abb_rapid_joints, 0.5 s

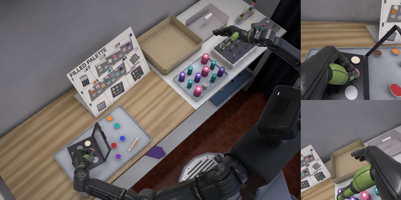R joints 17 70 2 119 -110 54 -95, 501 -306 296, 41 75 -52, 86 -51 -6, 96, tips 15 -12 123, 21 106 124, 4 106 125, -13 107 122, -28 104 102. L joints 38 51 -19 42 101 -59 -18, 563 495 35, 14 -62 -77, -98 -21 -1, 0, tips 19 -40 125, 17 -49 125, 7 -44 66, -10 -41 58, -21 -40 53. Torso joints 385. Base. Camera 72 558 1378, 33 -32 -89, -67 -74 1
T_ROB_R: MoveAbsJ [16.6,70.1,2.1,119.0,-110.1,53.9,-95.2], vmax, fine, tool0;
T_ROB_R: g_MoveTo 96.0;
T_ROB_R: Set_thumb [14.9,-12.0,123.1];
T_ROB_R: Set_index [21.1,105.6,124.2];
T_ROB_R: Set_middle [3.9,106.3,125.3];
T_ROB_R: Set_ring [-12.6,106.7,121.6];
T_ROB_R: Set_little [-28.2,104.4,102.2];
T_ROB_L: MoveAbsJ [38.5,51.4,-19.1,41.7,101.4,-58.7,-18.4], vmax, fine, tool0;
T_ROB_L: g_MoveTo 0.0;
T_ROB_L: Set_thumb [19.2,-39.6,124.9];
T_ROB_L: Set_index [17.4,-49.4,125.0];
T_ROB_L: Set_middle [6.5,-43.8,66.1];
T_ROB_L: Set_ring [-10.1,-41.2,58.5];
T_ROB_L: Set_little [-21.4,-40.1,52.9];
Set_torso [385.0];
Set_base [0.0,0.0,0.0];

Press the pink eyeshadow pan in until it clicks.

T_ROB_R: MoveAbsJ [16.7,70.2,2.1,119.0,-109.9,54.0,-95.2], vmax, fine, tool0;
T_ROB_L: MoveAbsJ [36.7,52.0,-17.0,45.8,98.3,-59.1,-14.8], vmax, fine, tool0;
T_ROB_L: Set_thumb [16.9,-54.7,119.9];
T_ROB_L: Set_index [19.1,-37.2,120.3];
T_ROB_L: Set_middle [6.5,-44.8,64.3];
T_ROB_L: Set_ring [-10.1,-42.6,56.9];
T_ROB_L: Set_little [-21.6,-41.9,51.7];
Set_torso [383.9];
Set_base [0.2,-0.1,-0.1];
